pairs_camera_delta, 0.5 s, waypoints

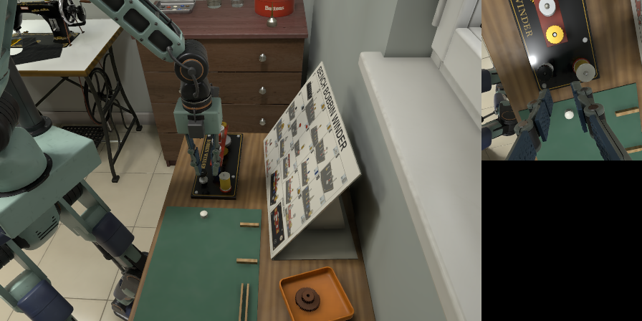R -85 14 899, 4 74 67, 100 2 -8, 30. Base. Camera 1512, -4 -74 -67

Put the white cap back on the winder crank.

position x=-8 y=+89 z=-20 rotation rx=-0.2 ry=+0.1 rz=+0.7 | base forward=+0 left=+0 turn_left=+0.0
